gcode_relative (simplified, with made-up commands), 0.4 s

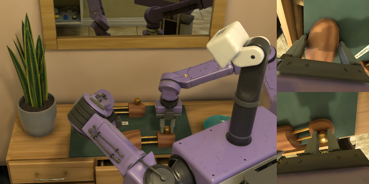R 479 -90 79, 0 0 -100, -51 -86 0, 26. L 560 90 25, -11 -23 -97, 91 -42 0, 85. Base. Camera -552 724 1173, 68 -45 -58, -53 -85 3

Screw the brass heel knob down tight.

T1 G91 G1 X0.3 Y0.7 Z0.0 A-0.1 B-0.1 C-3.9 S20.2
T2 G91 G1 X0.0 Y0.0 Z0.0 A0.0 B0.0 C0.0 S74.9
